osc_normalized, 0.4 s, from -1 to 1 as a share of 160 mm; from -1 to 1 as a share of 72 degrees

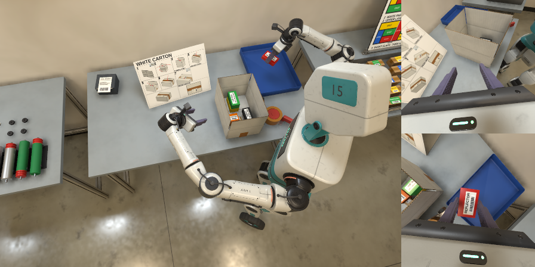R 365 -509 248, 22 -11 -97, -25 -97 5, 53. L 556 25 254, -19 -68 -71, -96 27 0, 70. Base. Camera 297 530 1264, 18 -38 -91, -89 -46 1

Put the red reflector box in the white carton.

[0.080, 0.689, 0.188, -0.019, 0.012, 0.215, 0.32, 0.000, 0.000, 0.000, 0.000, 0.000, 0.000, -0.10, 0.000, 0.000, 0.000]
